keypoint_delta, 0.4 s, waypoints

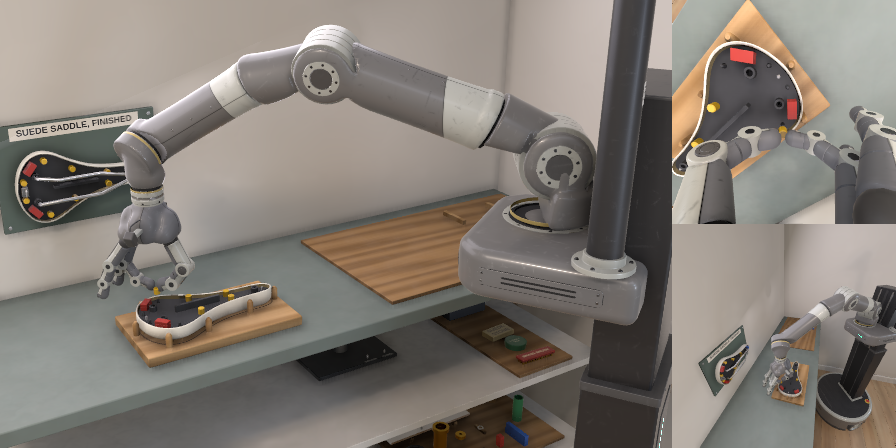R -348 725 1504, 0 100 0, -97 0 23, 4, tips 0 -16 158, 30 94 176, 0 12 161, -30 94 176. Base. Camera 803, 0 37 93, 100 1 0

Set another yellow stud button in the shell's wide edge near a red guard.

R501517500494500502503500499t500507496i500501500m500491495r500500500 B501500500
